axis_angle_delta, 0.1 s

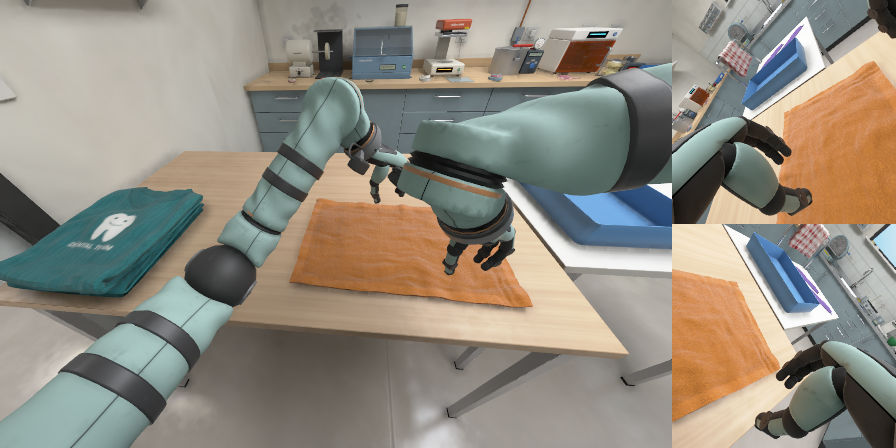R 471 -153 152, 0 0 -100, 37 -93 0, 40, tips 13 13 105, 18 65 105, 3 66 105. L 635 -54 157, 3 -5 -100, -45 89 -6, 40, tips 13 -13 104, 17 -66 105, 3 -66 105. Base. Head 6 24. Camera 250 9 421, 74 9 -67, 9 -100 -3

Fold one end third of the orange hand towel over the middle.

right position: 0.0 -0.1 0.0; gripper: 4.0; thumb: 0.0 0.0 0.0; index: 0.0 0.1 0.0; middle: 0.1 0.1 0.0
left position: 1.8 -2.2 -0.4; rotation: 0.46 0.25 -0.85 5.3; gripper: 4.0; thumb: 0.0 0.1 0.0; index: 0.0 -0.1 0.0
base: 0.0 0.0 0.0
